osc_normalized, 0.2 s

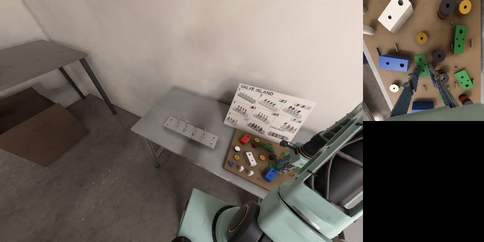R 422 -238 22, 1 0 -100, 100 -5 1, 31. Base. Head 24 50. Camera -10 166 694, 59 26 -77, 40 -92 0

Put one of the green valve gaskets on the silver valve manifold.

[0.001, 0.000, 0.140, 0.000, 0.000, 0.000, 0.69, 0.000, 0.000, 0.000, 0.000, 0.000]
